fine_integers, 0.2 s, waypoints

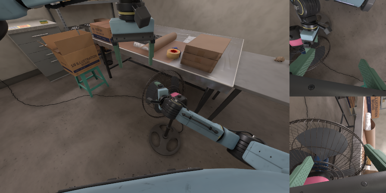R 516 -140 774, 91 7 -41, 40 6 91, 110. L 420 -19 1031, -1 -1 -100, -1 100 -1, 94. Camera 99 -11 1197, 68 -8 -73, -13 -99 0
51621,-14038,77427,14339,15974,10119,11000,42027,-1870,103147,176,-31301,226,9371

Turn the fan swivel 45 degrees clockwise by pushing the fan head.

53962,-13034,76427,14339,15980,10115,11000,41968,-2076,101439,1107,-30551,1296,5371
